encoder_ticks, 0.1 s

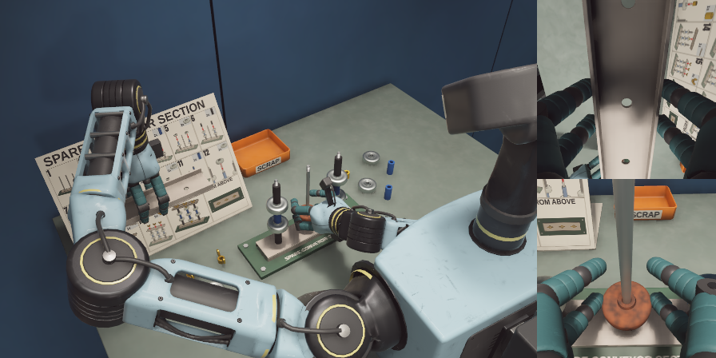R joints 25 13 -65 112 -28 -80 153, 498 23 98, 89 8 -44, 8 -100 0, 33, tips 19 -24 131, 19 25 132, -19 29 132, -19 -29 132. L joints 126 60 -114 86 -73 98 29, 495 364 276, 0 0 -100, 100 9 0, 50, tips 18 33 131, 19 -33 131, -19 -33 131, -19 33 131. Torso joints 724. Base. Camera -214 439 941, 67 -30 -68, -44 -90 -4
2335,2197,1307,3323,1730,1139,3792,33,19,-24,131,19,25,132,-19,29,132,-19,-29,132,3478,2728,748,3031,1214,3166,2382,50,18,33,131,19,-33,131,-19,-33,131,-19,33,131,724,0,0,2048

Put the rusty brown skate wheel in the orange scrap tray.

2367,2179,1331,3373,1767,1076,3738,33,19,-25,131,19,25,132,-19,13,127,-19,-14,128,3480,2728,749,3031,1215,3168,2382,35,18,14,127,18,-3,122,-20,-3,122,-20,3,121,724,0,0,2048
